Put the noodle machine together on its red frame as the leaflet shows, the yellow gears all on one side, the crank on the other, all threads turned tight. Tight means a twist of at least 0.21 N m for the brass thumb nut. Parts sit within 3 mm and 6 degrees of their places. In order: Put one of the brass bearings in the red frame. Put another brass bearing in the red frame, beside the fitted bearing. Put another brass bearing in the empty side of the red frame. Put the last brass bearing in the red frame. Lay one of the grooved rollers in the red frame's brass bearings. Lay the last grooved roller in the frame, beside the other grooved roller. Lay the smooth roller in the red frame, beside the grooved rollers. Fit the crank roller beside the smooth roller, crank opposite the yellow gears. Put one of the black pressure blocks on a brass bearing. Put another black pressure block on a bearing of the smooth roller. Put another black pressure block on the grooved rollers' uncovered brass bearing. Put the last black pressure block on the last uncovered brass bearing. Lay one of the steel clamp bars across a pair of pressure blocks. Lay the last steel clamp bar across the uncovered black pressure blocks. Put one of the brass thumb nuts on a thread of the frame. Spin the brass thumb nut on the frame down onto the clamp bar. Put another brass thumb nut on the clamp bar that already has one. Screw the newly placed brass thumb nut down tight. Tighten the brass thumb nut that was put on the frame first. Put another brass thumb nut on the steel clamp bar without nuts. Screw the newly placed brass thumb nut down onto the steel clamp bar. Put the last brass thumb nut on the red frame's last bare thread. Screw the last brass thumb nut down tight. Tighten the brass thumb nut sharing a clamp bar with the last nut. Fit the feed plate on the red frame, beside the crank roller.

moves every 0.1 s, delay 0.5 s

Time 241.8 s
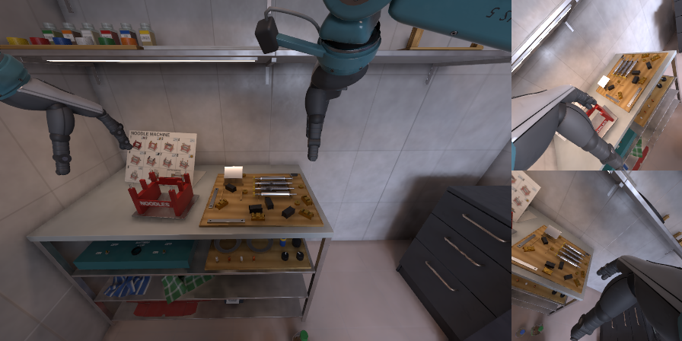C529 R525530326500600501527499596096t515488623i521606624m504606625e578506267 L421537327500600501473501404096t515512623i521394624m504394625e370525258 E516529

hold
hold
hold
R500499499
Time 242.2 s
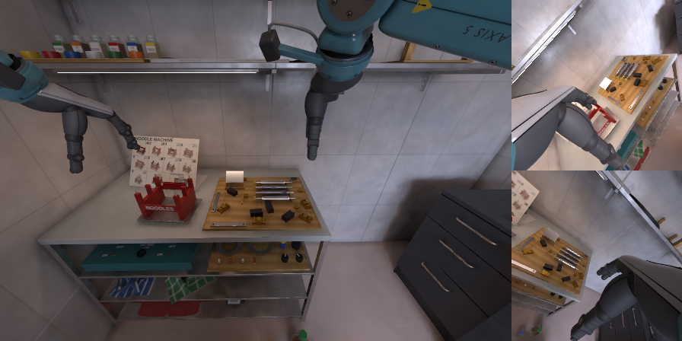C529 R526532330500600501527499596096t515488623i521606624m504606625e578508269 L422539331500600500473500404096t515512623i521394624m504394625e372522259 E516529

L500501501
L501506504500501500500
L502514508500502500500
L503522513500503499500
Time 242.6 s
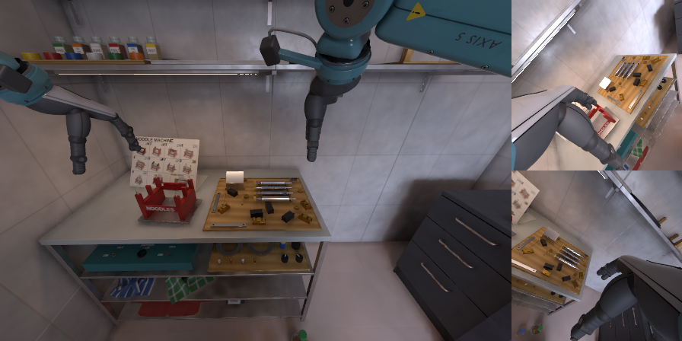C529 R527533331500600500527500596096t515488623i521606624m504606625e578508269 L422540332500600500473500404096t515512623i521394624m504394625e372522259 E516529

L505532517500504499500
L507542519499506499500e498521515
L509551520499507499500e498527517
L510560518500507498500
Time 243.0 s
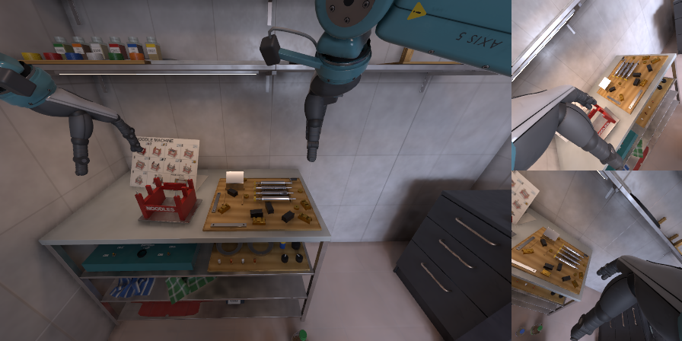C529 R527533331500600500527500596096t515488623i521606624m504606625e578508269 L422542333500600500472500404096t515512623i521394624m504394625e372523260 E516529

L511570514500508497500
L513577508500509496500
L516583499500510496500e498547503
L518586489501510495500e499551496
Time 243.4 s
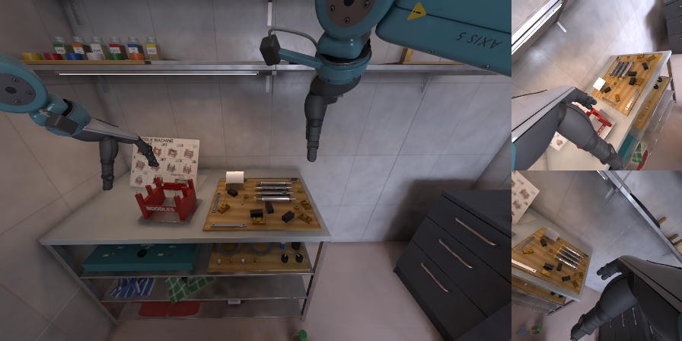C529 R527533331500600500527500596096t515488623i521606624m504606625e578508269 L425557340501600498465499406096t515512623i521394624m504394625e371529264 E516529

L519587479501509494500e499551487
L518586467502509493500e500548478
L519581456502508492500e501546469
L508577453501504496500e503545461
